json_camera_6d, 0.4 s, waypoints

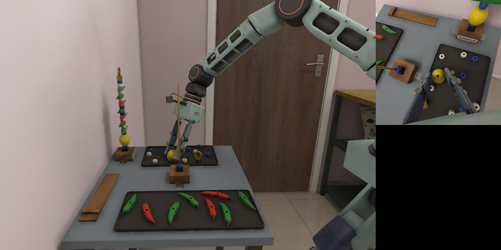R -50 93 922, -34 94 4, -58 -25 77, 39. Camera 1170, 0 -95 -30
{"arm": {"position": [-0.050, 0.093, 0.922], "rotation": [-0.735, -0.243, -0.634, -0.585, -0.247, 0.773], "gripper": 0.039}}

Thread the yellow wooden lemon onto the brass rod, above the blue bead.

{"arm": {"position": [-0.050, 0.081, 0.918], "rotation": [-0.735, -0.242, -0.633, -0.584, -0.248, 0.773], "gripper": 0.029}}
